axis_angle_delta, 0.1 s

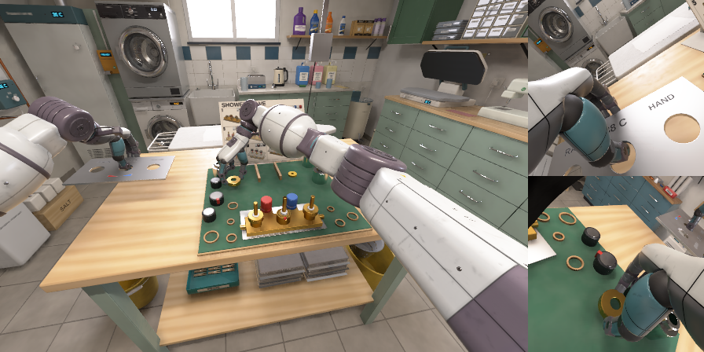R 886 -8 55, 0 -1 -100, -40 91 -1, 27, tips 21 26 153, 22 93 154, 9 54 80. L 925 345 142, 19 0 -98, -98 0 -19, 50, tips 22 -23 153, 30 -93 155, 6 -94 155. Base. Head -10 33. Camera 240 -14 479, 83 -14 -55, -17 -99 0

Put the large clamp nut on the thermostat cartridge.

right position: -3.6 -2.3 2.9; rotation: 0.06 -0.01 -1.00 3.6; gripper: 1.2; thumb: 0.2 2.3 -0.5; index: 0.3 -2.3 -0.5; middle: 0.0 0.1 -0.1
left position: -0.1 -0.1 0.2; rotation: 0.21 0.97 0.11 0.3; gripper: 3.5; thumb: 0.1 -1.4 -0.2; index: 0.0 0.9 -0.1; middle: 0.0 0.4 -0.2
base: 0.0 0.0 0.0
head: 0.0 0.1
